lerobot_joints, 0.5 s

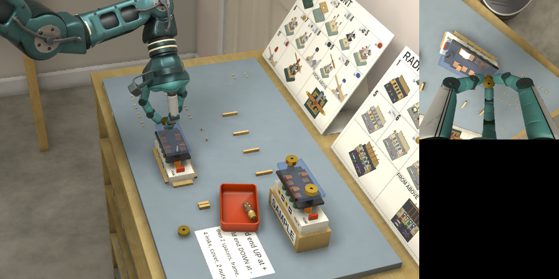R joints 3 36 54 -38 -103 -75, 545 -90 939, 0 0 -100, 38 92 0, 18, tips 0 -18 151, 15 9 151, -14 8 151. Torso joints 824. Base. Camera -174 -954 1737, 56 57 -61, 72 -69 2
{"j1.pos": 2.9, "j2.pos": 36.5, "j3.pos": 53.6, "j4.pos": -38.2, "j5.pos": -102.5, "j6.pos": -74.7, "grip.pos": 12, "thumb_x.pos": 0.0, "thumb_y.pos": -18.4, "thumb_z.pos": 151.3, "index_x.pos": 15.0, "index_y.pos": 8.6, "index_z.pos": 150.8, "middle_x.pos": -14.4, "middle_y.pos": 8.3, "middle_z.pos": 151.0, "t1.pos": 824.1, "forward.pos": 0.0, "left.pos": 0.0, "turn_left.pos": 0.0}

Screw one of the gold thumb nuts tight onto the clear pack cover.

{"j1.pos": 5.1, "j2.pos": 45.9, "j3.pos": 35.4, "j4.pos": -28.4, "j5.pos": -110.6, "j6.pos": -46.5, "grip.pos": 2, "thumb_x.pos": 0.0, "thumb_y.pos": -10.8, "thumb_z.pos": 147.8, "index_x.pos": 9.0, "index_y.pos": 4.7, "index_z.pos": 147.8, "middle_x.pos": -7.4, "middle_y.pos": 3.3, "middle_z.pos": 147.1, "t1.pos": 824.2, "forward.pos": 0.0, "left.pos": 0.0, "turn_left.pos": 0.0}
